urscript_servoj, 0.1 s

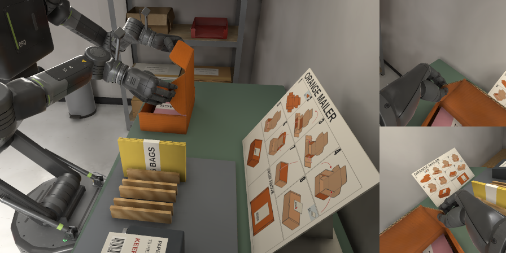R joints 72 44 -83 117 7 -75 156, 574 -128 1002, 69 54 -48, 62 -78 0, 0, tips 16 41 123, 22 53 126, 4 54 125, -12 55 121, -27 50 109. L joints 39 33 -39 115 3 -70 119, 583 136 1004, 65 -59 -47, -67 -74 -1, 0, tips 16 -39 124, 20 -52 124, 5 -52 125, -12 -52 121, -27 -51 110. Torso joints 292. Base. Camera 703 -861 1370, -8 82 -56, 99 10 1
servoj([1.2581, 0.7736, -1.4506, 2.0393, 0.1179, -1.3111, 2.7183]) # right
rq_move(255) # right
set_thumb([0.016, 0.041, 0.123]) # right
set_index([0.022, 0.053, 0.126]) # right
set_middle([0.004, 0.054, 0.125]) # right
set_ring([-0.012, 0.055, 0.121]) # right
set_little([-0.027, 0.050, 0.109]) # right
servoj([0.6784, 0.5679, -0.6826, 2.0104, 0.0457, -1.2185, 2.0841]) # left
rq_move(255) # left
set_thumb([0.016, -0.039, 0.124]) # left
set_index([0.020, -0.052, 0.124]) # left
set_middle([0.005, -0.052, 0.125]) # left
set_ring([-0.012, -0.052, 0.121]) # left
set_little([-0.027, -0.051, 0.110]) # left
set_torso([0.292])
set_base([0.000, 0.000, 0.0000])

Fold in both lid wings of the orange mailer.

servoj([1.1923, 0.6391, -1.3826, 2.0291, 0.0620, -1.5478, 2.7335]) # right
set_thumb([0.017, 0.058, 0.116]) # right
set_index([0.020, 0.042, 0.121]) # right
set_middle([0.004, 0.049, 0.123]) # right
set_ring([-0.012, 0.054, 0.121]) # right
servoj([0.6869, 0.4476, -0.7320, 2.0151, -0.1372, -1.4032, 2.1656]) # left
set_thumb([0.017, -0.057, 0.116]) # left
set_index([0.020, -0.043, 0.120]) # left
set_middle([0.005, -0.047, 0.122]) # left
set_ring([-0.012, -0.050, 0.120]) # left
set_base([0.000, 0.000, -0.0002])
